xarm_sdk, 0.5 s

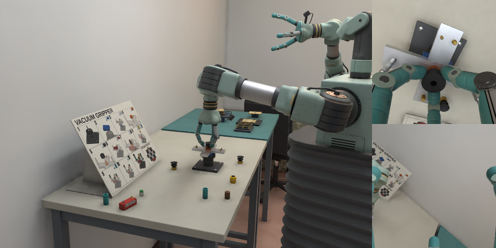R 423 -218 561, 82 57 -7, 58 -81 12, 142, tips 0 -82 147, 71 41 147, -71 41 147. L 562 68 107, 0 0 -100, -94 35 0, 24, tips 0 19 146, 17 -10 146, -19 -11 146. Base. Camera -241 1242 538, 60 -76 -24, -78 -62 1
right.set_servo_cartesian([423.5, -218.5, 561.0, 120.0, -81.9, 95.3])
right.set_gripper_position(850)
right.move_thumb(0.0, -81.8, 146.7)
right.move_index(70.7, 40.8, 146.7)
right.move_middle(-70.7, 40.8, 146.7)
left.set_servo_cartesian([562.3, 67.7, 107.0, 180.0, 0.1, -110.3])
left.set_gripper_position(146)
left.move_thumb(0.0, 18.9, 145.9)
left.move_index(17.3, -10.0, 145.8)
left.move_middle(-18.8, -10.9, 145.9)
base.move(0.0, 0.0, 0.0)

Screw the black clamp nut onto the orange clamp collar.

right.set_servo_cartesian([424.0, -218.7, 560.7, 119.7, -81.9, 95.7])
left.set_servo_cartesian([562.0, 67.7, 104.5, 179.8, 0.2, -110.4])
left.set_gripper_position(202)
left.move_thumb(0.0, 23.2, 146.3)
left.move_index(21.5, -13.1, 146.2)
left.move_middle(-22.1, -12.5, 146.3)
base.move(-0.1, -0.1, 0.0)
